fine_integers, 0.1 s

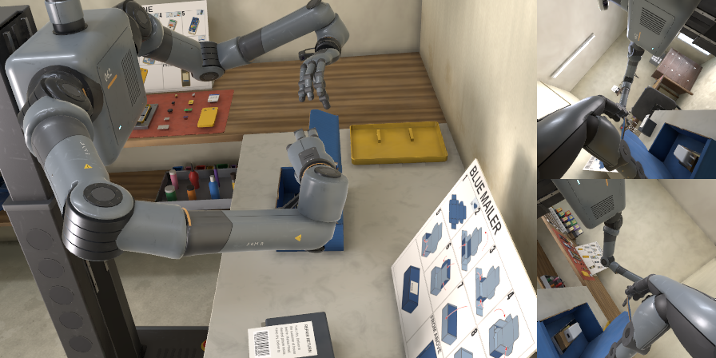R 509 -127 1040, 9 66 -75, -35 73 59, 96, tips 17 -13 122, 29 105 124, 6 107 125, -18 107 121. L 517 185 1036, 7 -65 -75, 36 72 -59, 96, tips 17 13 121, 29 -104 124, 6 -107 125, -18 -107 121. Base. Camera 579 -1117 1686, -13 82 -55, 99 9 -10
50909,-12675,103955,-4425,27203,9963,9600,1678,-1252,12199,2900,10546,12368,560,10727,12462,-1800,10716,12107,51729,18482,103650,4798,27324,-9973,9600,1695,1311,12134,2888,-10432,12407,560,-10691,12487,-1801,-10714,12080,0,0,0

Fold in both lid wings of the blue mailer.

52212,-12513,104098,-6537,27315,9628,9600,1666,-1258,12212,2880,10594,12350,560,10709,12464,-1759,10702,12111,53033,18326,103693,6918,27419,-9617,9600,1677,1335,12244,2881,-10603,12339,560,-10588,12486,-1767,-10784,12063,10,0,0
